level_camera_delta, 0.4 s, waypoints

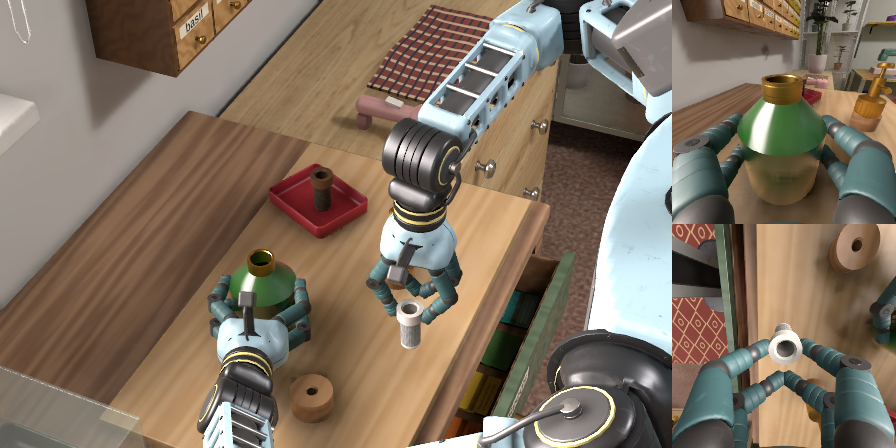R 77 962 952, 0 100 -1, -94 0 34, 24, tips 18 -19 129, 19 21 131, -19 5 125, -19 -5 125. L -110 1001 1000, 9 16 98, 100 0 -9, 76, tips 19 44 131, 19 -48 131, -19 -47 131, -19 45 131. Camera 1073, -1 66 75, 100 2 0

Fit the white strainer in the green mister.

R403408537500484500485t500530485i500454469m500473480r500527481 L500500500500500500486t500464493i500556484m500554484r500448484
